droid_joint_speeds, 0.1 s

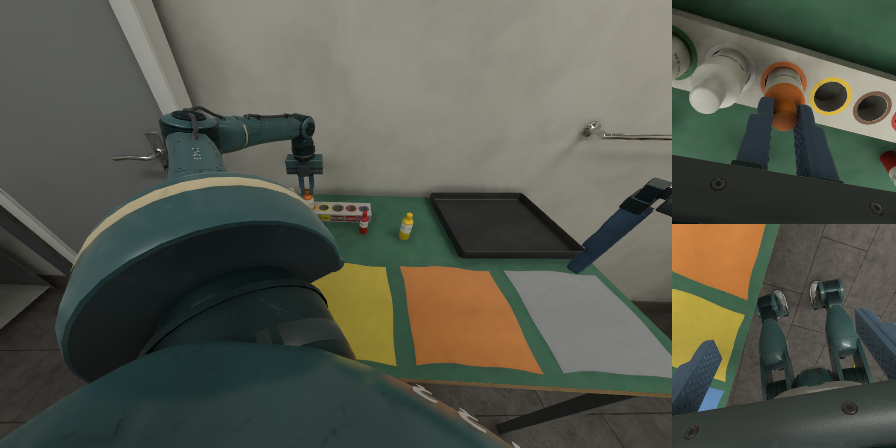R joints 118 13 -84 97 -61 98 -93, 352 15 349, 0 0 -100, 0 -100 0, 110. L joints 58 95 -70 70 97 -79 36, 307 680 106, 0 0 -100, 87 -49 0, 18. Torso joints 384. Base. Head 60 41. Camera 71 73 520, 37 65 -66, 87 -50 0

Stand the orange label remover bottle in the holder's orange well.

[0.00, 0.01, 0.00, 0.02, 0.00, 0.00, 0.00, 0.00, 0.00, 0.00, 0.01, 0.03, -0.04, -0.02, 0.04, 0.72, 0.000, 0.000, 0.000, 0.00, 0.00, 0.00]
